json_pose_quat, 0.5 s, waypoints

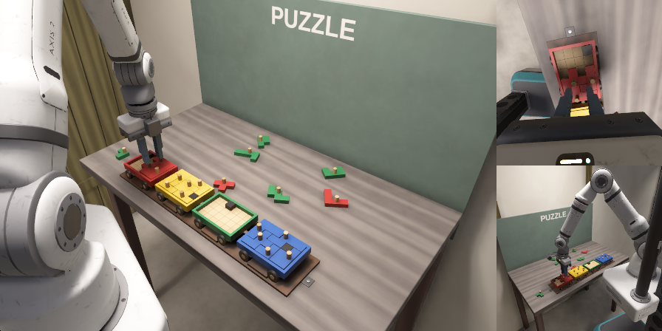R 320 376 80, -1 0 -100, 99 15 -1, 25. Base. Camera 115 -399 589, 43 69 -58, 84 -55 -3
{"arm": {"position": [0.320, 0.376, 0.080], "rotation": [0.002, -0.651, -0.759, 0.002], "gripper": 0.025}, "base": [0.000, 0.000, 0.000]}

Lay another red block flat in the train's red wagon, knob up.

{"arm": {"position": [0.410, 0.293, 0.076], "rotation": [0.001, -0.864, -0.504, 0.004]}}
